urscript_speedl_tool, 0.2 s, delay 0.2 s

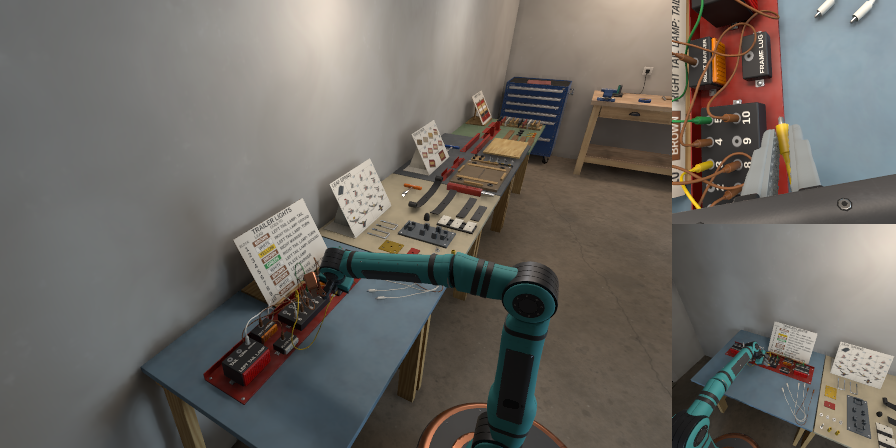R -8 907 1115, 2 87 49, 90 20 -39, 11. Base. Camera 1859, -1 49 87, 100 1 0

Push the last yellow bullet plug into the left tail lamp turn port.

speedl(in_tool([-0.226, -0.046, -0.079, -0.13, -0.45, 0.93]), a=5)
rq_move(255)
set_base([0.000, 0.000, 0.00])
